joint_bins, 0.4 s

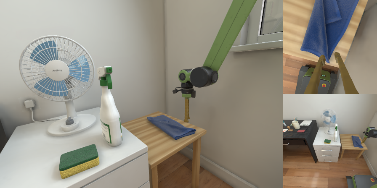R joints 2 48 154 0 89 -30, 707 -28 82, -1 0 -100, 47 -88 0, 34. Torso joints 49. Camera 264 587 422, 81 -54 -23, -57 -82 -6

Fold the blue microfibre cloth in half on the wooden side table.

127 145 100 128 128 188 89 128
